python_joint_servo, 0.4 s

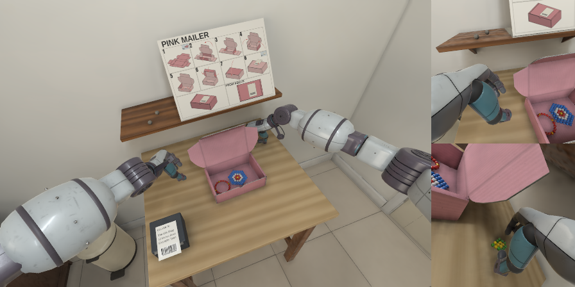R joints 91 38 -63 66 84 -47 -40, 951 -238 798, 20 -1 -98, 61 78 11, 29, tips 24 24 133, 24 92 135, 8 54 93. L joints 133 54 -117 109 59 -38 88, 791 167 950, 5 -43 -90, -99 -11 0, 46, tips 22 -24 153, 30 -91 155, 6 -91 154. Torso joints 411. Base. Camera 293 122 1551, 68 -16 -71, -33 -94 -11
right.servo_j([1.582, 0.662, -1.099, 1.145, 1.474, -0.815, -0.690])
right.gripper.move(0.029)
right.move_thumb(0.024, 0.024, 0.133)
right.move_index(0.024, 0.092, 0.135)
right.move_middle(0.008, 0.054, 0.093)
left.servo_j([2.322, 0.951, -2.033, 1.908, 1.033, -0.657, 1.539])
left.gripper.move(0.046)
left.move_thumb(0.022, -0.024, 0.153)
left.move_index(0.030, -0.091, 0.155)
left.move_middle(0.006, -0.091, 0.154)
torso.move(0.411)
base.move(0.000, 0.000, 0.000)

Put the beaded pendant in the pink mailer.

right.servo_j([1.599, 0.649, -1.125, 1.116, 1.492, -0.832, -0.715])
right.move_middle(0.008, 0.055, 0.092)
left.servo_j([2.323, 0.951, -2.033, 1.906, 1.035, -0.656, 1.537])
left.gripper.move(0.047)
left.move_index(0.030, -0.092, 0.155)
left.move_middle(0.006, -0.091, 0.155)
